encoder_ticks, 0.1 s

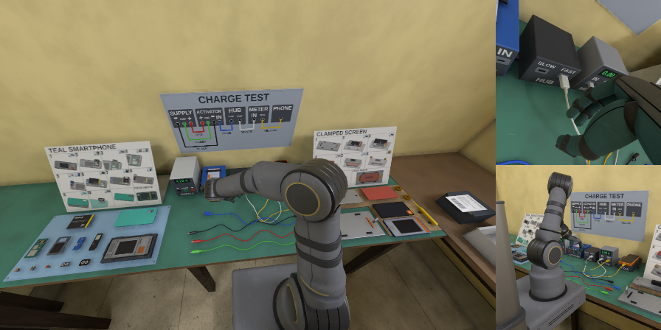R joints 1 23 42 117 -65 60 123, 434 159 95, 2 1 -100, 74 -67 1, 21, tips 13 22 105, 20 56 106, 5 56 106. Torso joints 513. Base. Head -6 44. Camera 21 151 690, 72 -7 -70, -10 -99 0
2054,2306,2531,3377,1306,2731,3451,21,13,22,105,20,56,106,5,56,106,513,0,0,2048,1982,2549

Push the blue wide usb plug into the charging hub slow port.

2011,2330,2549,3355,1273,2716,3399,21,14,22,105,20,56,106,5,56,106,513,0,0,2048,1983,2549
